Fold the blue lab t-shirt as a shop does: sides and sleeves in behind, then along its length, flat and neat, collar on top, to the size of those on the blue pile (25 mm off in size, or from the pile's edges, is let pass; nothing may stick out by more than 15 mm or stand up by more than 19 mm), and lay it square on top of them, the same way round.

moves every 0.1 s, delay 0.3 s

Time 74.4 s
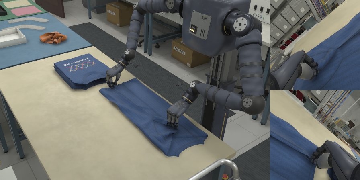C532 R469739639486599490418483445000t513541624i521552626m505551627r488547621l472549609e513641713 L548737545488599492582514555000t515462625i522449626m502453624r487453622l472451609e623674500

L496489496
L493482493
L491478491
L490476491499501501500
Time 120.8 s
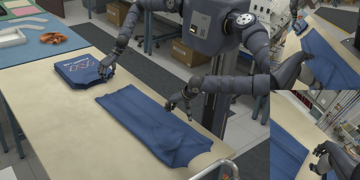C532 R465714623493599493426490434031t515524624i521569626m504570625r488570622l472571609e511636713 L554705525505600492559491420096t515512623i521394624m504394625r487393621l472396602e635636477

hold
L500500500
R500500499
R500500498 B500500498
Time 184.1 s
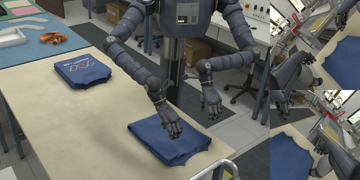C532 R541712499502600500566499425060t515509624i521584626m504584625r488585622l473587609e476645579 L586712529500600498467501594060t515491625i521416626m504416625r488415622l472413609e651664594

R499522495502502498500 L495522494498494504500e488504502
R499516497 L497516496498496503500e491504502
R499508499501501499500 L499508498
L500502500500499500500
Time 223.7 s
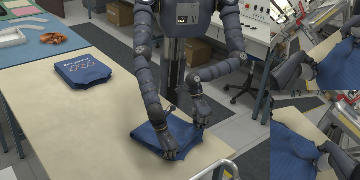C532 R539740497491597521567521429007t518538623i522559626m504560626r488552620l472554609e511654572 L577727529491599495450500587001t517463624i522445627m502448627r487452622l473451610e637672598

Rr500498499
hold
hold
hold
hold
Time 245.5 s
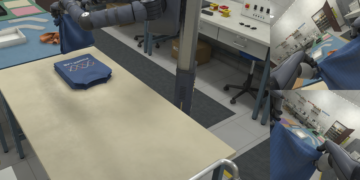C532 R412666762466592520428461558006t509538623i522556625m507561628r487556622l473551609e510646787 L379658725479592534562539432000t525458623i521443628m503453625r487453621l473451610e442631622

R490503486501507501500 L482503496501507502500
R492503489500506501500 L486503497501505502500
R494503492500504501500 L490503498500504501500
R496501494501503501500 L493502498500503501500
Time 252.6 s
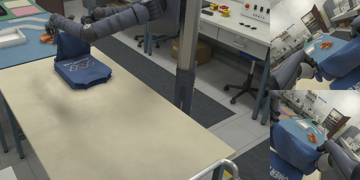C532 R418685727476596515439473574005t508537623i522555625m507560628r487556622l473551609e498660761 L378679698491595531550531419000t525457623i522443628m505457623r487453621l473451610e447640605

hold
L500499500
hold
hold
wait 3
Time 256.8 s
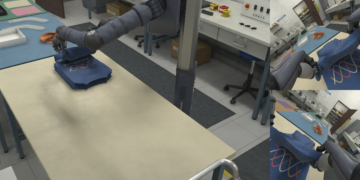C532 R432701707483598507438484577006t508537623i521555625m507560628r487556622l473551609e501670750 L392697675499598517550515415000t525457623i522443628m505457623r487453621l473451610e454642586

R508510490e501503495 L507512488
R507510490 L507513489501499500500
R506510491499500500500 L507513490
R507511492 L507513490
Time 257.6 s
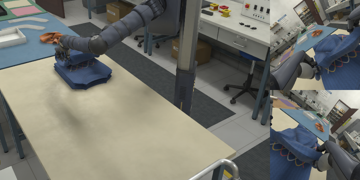C532 R438709699483598506438485577006t508537623i521555625m507560627r487556622l473551609e504674745 L398707666499598518551516416000t525457623i522443628m505457623r487453621l473451610e460645579

R505512494 L505515492e503502497
R505512494 L506515493
R505511495 L505515493
R504509496 L505513495
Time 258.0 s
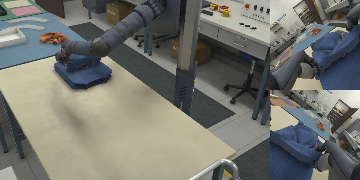C532 R440714696483598506438485577006t508537623i521555625m507560627r487556622l473551609e506676743 L400714662499598518551516416000t525457623i522443628m505457623r487453621l473451610e463647577

R502507497 L503509497
R501504498 L501505498
hold
L500500500
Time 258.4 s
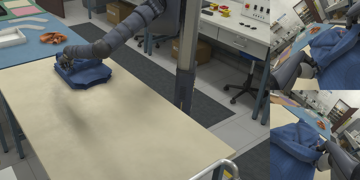C532 R442719694483598506438485577006t508537623i521555625m507560627r487556622l473551609e507678741 L402720660499598518551516416000t525457623i522443628m505457623r487453621l473451610e464648576

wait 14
R501500500t511536482i498483492m498485493r501497498l499502501 Lt495470483i497527488m500502498r500497501l499497500
R501500499t508514494i499500498m498500497r500509500l498511502 L501500499t492493496i499504498m499487502r499488502l497488502
R501500499500500499500t507486501i501519500m498512498r500522500l498527501 L501499499499500500500t490522502i499484499m499469503r498471501l497474502
R501499498t508475501i502521500m499517498r500525500l500529499 L501499499t489533502i499478498m500465504r499472500l501468499
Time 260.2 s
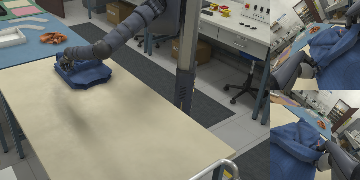C532 R442720694483598506438485577006t508537624i521555625m507560627r487556622l473551609e507678740 L403721659499598518551516416000t525457623i522443628m505457623r487453621l473451610e464649576

R501499499t506471501i502525500m499517498r501522499 L501499499t491536501i500477497m501473500r501481499
R501499499499500500500t502479499i500514500m500516498r501512499l502510498 Lt497519499i500486498m501486499r502490499
R501499499t500494500i500506500m500507500r500503500 L501499499499500499500t500505499i500495499m500495499r501494499
R501500499t499501500m500501500r500498501 L501499499
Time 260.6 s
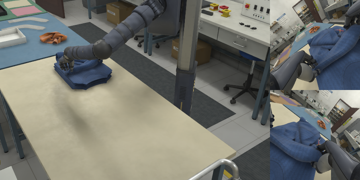C532 R442720693484599506438485577028t514527624i521569625m504571626r487574622l470574611e507678740 L403721659499598517551515416026t517472624i521431627m504431626r486429623l470428612e464649575

R501500499t499504501m500500501r500496501l500498500e498498501 L501499499
R501499498500500499500t500510500i500496500m500499500r500494500l500496500 L502500499i500501500
R501499499t501516499i500492500m500497500 L501500499
R501499499499500500500t501515498r500496500l500497500 L501500499
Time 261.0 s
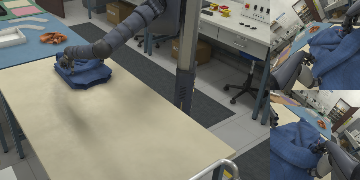C532 R443720693484599505438486577059t515510624i521583625m504584625r488584621l472584609e508678740 L403720658500599517551514415057t515490624i521417625m504418625r487419622l473416609e464648575

R501499499t500508499i500494500m500495500r500495500l500496500 L501499499499500499500
R501499499i500496500m500495500r500493500l500494500 L501499499
R501500499500500499500t499499501l500494500 L501499499
R501500499t500498501m500497500r500495500l500495500
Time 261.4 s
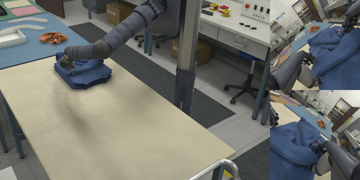C532 R443719692485599505438487577040t516524624i521576625m504581625r488578622l472580609e507678740 L404720658500599516551514415056t515489624i521418625m504418625r487418622l473416609e465648574

R501499498m500497500r500496500l500496500 L501500499499501500500
Rt500499500i500499500 L501500499
R501500499499500500500r500498500l500498500
R501500500m500499500r500498500
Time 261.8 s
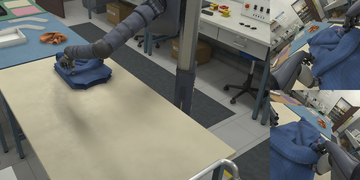C532 R443719692486599505438487577035t515525624i521572625m504576625r488572622l472573609e507678740 L404720657501599516551513415056t515489624i521418625m504418625r487418622l473416609e465648574

hold
hold
Rl500499500
R500498500t500497501i500502501m500502501r500503501l500502501 L500498500t500507500i500492500m500493500r500492500l500495500
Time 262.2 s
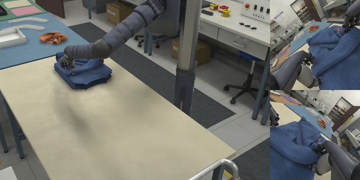C532 R444719691486599504437488577035t515524624i521571625m504574625r488568622l472570609e507678739 L404720657501599515551512415056t515489624i521418625m504418625r487418622l473416609e465647574

R500494500499500499500t499485502i500514502m500513502r500516502l500511501 L500494500499499499500t500515501i500485501m500484500r500485500l500488498
R499488501498500498500t500471500i500525501m500524501r500524502l498526497 L500490501497499498500t500521499i500481500m500477500r500480500l500483494
R499483501497500497500t500470498i500527499m500528499r500527500l499525495 L499486502496500497500t500517499i500486500
R499481501495500496500t500478497i500521497m500520498r500519499l501519494 L499484503495500497500i500493499r500492500l499491495
R499482501495500495500t500489498r500516498l502509496 L499485504493500497500i500495499r500495500l500496498
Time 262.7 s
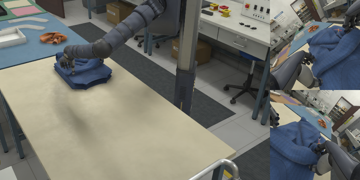C532 R444718691486599503437489577042t515519625i521575626m504578626r488572623l472573610e507678739 L404719657502599514551511415069t515495624i521411625m504411625r487411622l472410609e464647574

R499484502495500493500r500510498 L499487504492500497500l500499500
R498486502495500492500l500502499 L498489506491500498500
R497488503494500492500e494493504 L498491507491500498500l500499500
R497490504494500493500l500501500 L499492509491500498500
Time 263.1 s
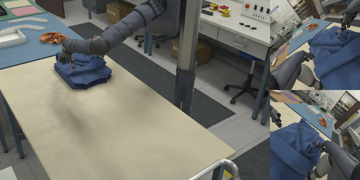C532 R443711691492600497437497578096t515489623i521604625m504605625r487601623l472600604e505676741 L404713658506600506552502414096t515512623i521396625m504394625r487395622l472396602e462643575

R497491506495500492500l500501500 L499494510491500497500
R497492506495500492500l500502499 L499494510490500497500
R497494506495499492500e492492507 L499494510490500498500
R497496506495499493500e492490510 L499495510491500497500e488493519
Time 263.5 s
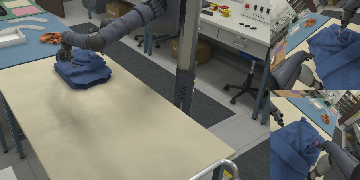C532 R443705692503599489437511577096t515488623i521605624m504606625r487607621l472602603e503674742 L403709660509599493552490415096t515512623i521394624m504394625r487393622l472397603e457641580

R496496507494500494500e493490511 L499496511492499496500
R496496509493500494500e494490514 L498495511492499496500
R495497512493499494500e495489517 L499496512492499495500
R495497512493499494500e496488518 L499496513492498495500
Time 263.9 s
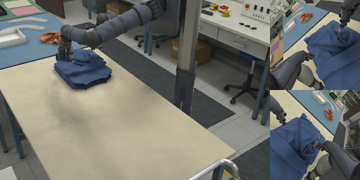C532 R442703694515597481439524575096t515488623i521605624m504606625r487607621l472603603e500671744 L403707664513597479551475418096t515512623i521394624m504394625r487393622l472397603e452639588

R495498512493499494500e496488517 L499498511493498496500
R496499509494500496500e497491513 L499498509495499497500
R498499506497500498500e499494509 L500499506497500498500
R500500502499500499500 L500499502498500499500
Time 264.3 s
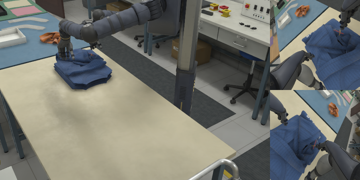C532 R440701698524593471441537572096t515488623i521605624m504606625r487607621l472603603e498666751 L403705668521593468551462423096t515512623i521394624m504394625r487393622l472397603e447637599

R500500501
hold
R500500500
R501501498 L500501501501500500500
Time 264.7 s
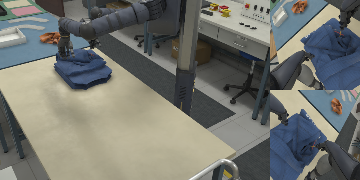C532 R439701701528590466443544569096t515488623i521605624m504606625r487607621l472603603e497663755 L403704671524590463550456425096t515512623i521394624m504394625r487393622l472397603e445636605

R502502495500501501500e500499501 L500504501501500499500
R504503492499502502500e499498503 L499507501502499498500
R506504488498503503500e499497503 L498509501503498498500
R507505485498504504500e499497502 L498510502503498498500
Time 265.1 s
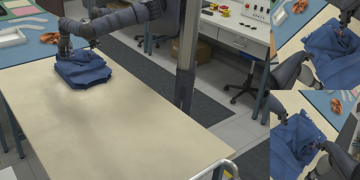C532 R439701701528590466443544569096t515488623i521605624m504606625r487607621l472603603e497664755 L403704671524590464550456425096t515512623i521394624m504394625r487393622l472397603e445636605

R507506484498505504500e498496502 L499511502503499498500
R507506485498505504500e497496501 L498512502503499498500
R507505485499504504500e498498500 L498511502503498498500
R507505486499504504500 L498510502503498498500
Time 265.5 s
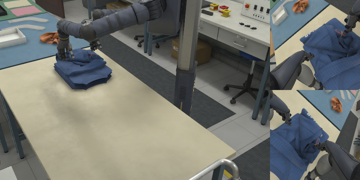C532 R441703696522590463444543571096t515488623i521605624m504606625r487607621l472603603e497662756 L402708671528590467550457425096t515512623i521394624m504394625r487393622l472397603e446638606

R505504489499503503500 L498508501503499498500
R504503493499502502500 L499505501
hold
hold
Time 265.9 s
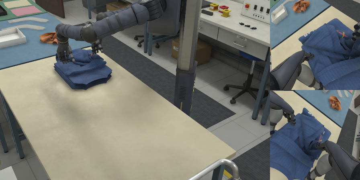C532 R444705689514591460446541574096t515488623i521605624m504606625r487607621l472603603e496662755 L401713673531591472551459424096t515512623i521394624m504394625r487393622l472397603e446642607

hold
R500502499 L500502500
R501505497 L500503499
R503507495 L501505499
